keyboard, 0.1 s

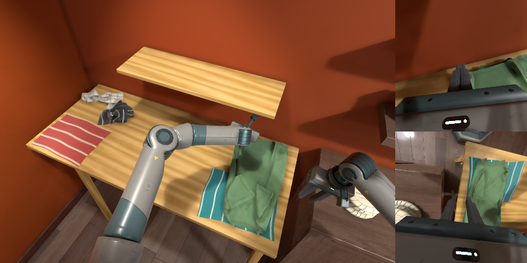R 413 811 420, -15 98 16, -90 -20 40, 30. L 255 875 828, 26 61 75, 89 15 -44, 2. Base. Camera 983, 1 74 67, 100 -2 0

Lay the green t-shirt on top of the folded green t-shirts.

L> d10 r2 s4 i1 q1 j2 x2
